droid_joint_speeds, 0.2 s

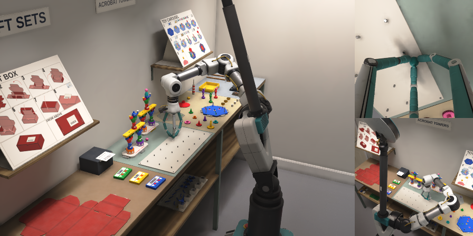R joints 141 45 -121 104 -70 79 -69, 569 -162 12, 0 0 -100, 50 -87 0, 17, tips 0 -14 200, 13 8 200, -15 8 200. Torso joints 128. Camera -229 1682 1002, 35 -84 -40, -92 -39 0

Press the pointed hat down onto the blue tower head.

[0.00, 0.00, 0.00, 0.00, 0.00, 0.00, 0.00, 0.99, 0.000, 0.024, -0.011, -0.027, -0.013, -0.009, 0.024, -0.013, -0.009, 0.000]
